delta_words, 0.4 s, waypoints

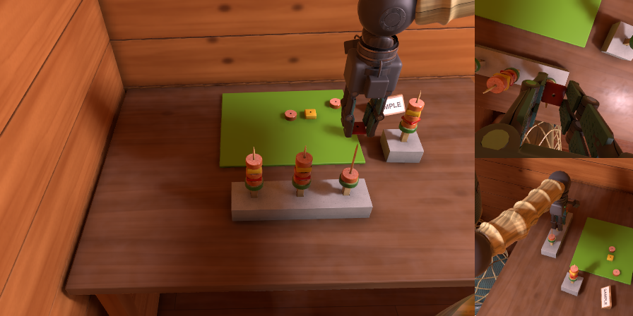R 216 510 581, 0 100 1, 100 0 -1, 30. Base. Camera 725, -3 72 69, 100 4 0

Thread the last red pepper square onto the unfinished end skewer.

R left 4 down 2 near 32 ccw 1 close 7 B500500500
